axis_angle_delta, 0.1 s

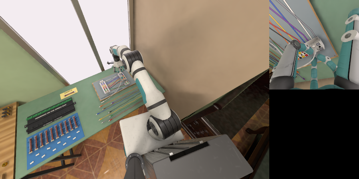R 729 111 59, -13 -4 -99, 30 -95 0, 18, tips 0 -17 133, 113 -36 129, 10 14 133, -10 14 133, -112 -37 129. Base. Camera 9 167 832, 50 -16 -85, -29 -96 0

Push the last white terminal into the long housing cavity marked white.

position: 0.0 0.0 0.8; rotation: 0.44 -0.90 0.00 0.6; gripper: 1.7; thumb: 0.0 0.1 0.0; index: -0.1 0.0 0.1; middle: 0.0 -0.1 0.0; ring: 0.0 0.0 0.0; little: 0.0 0.0 0.0
base: 0.0 0.0 0.0
